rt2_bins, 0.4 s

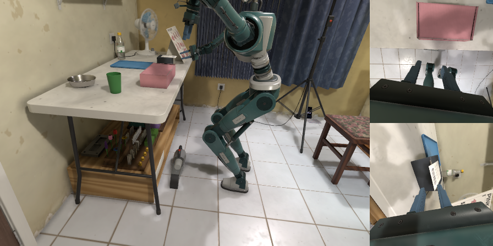R 526 -272 824, 93 20 -30, 29 6 95, 30. L 344 200 1018, 21 0 -98, 0 -100 0, 50. Base. Camera -39 1388 1153, 26 -84 -47, -95 -32 4

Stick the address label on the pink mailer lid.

0 164 133 127 128 128 126 186 128 128 128 128 128 128 139 128 128 128
